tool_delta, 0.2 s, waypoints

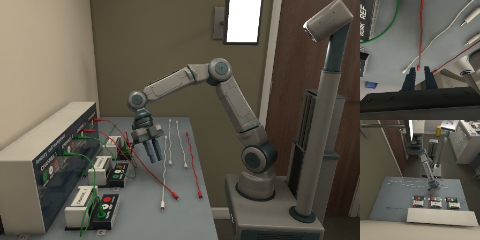R -80 433 838, 35 85 -39, 75 -1 66, 20. Base. Camera 530, 1 32 95, 100 -2 0

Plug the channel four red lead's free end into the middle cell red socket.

R471500540508486510500 B500500500
